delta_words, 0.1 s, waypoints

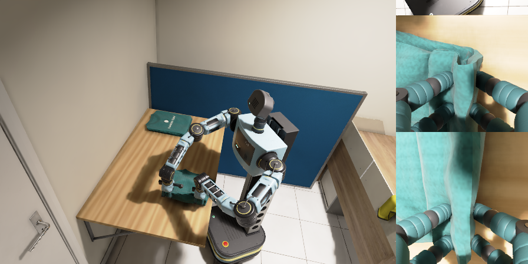R -83 1206 903, 3 99 17, -18 17 -97, 15, tips 18 -17 130, 19 14 130, -19 15 130, -19 -15 130. L 106 1206 868, 3 98 17, -18 17 -97, 15, tips 19 16 130, 19 -15 130, -19 -14 130, -19 14 130. Base. Camera 1259, 5 62 78, 100 -8 0

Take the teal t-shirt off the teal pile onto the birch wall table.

R up 6 near 1 tipaway 0 close 1t500500501i500501501m500502501r500498501 L up 7 near 1 tipaway 1 open 1t500500500i500500501m500499500r500501501 B500500500
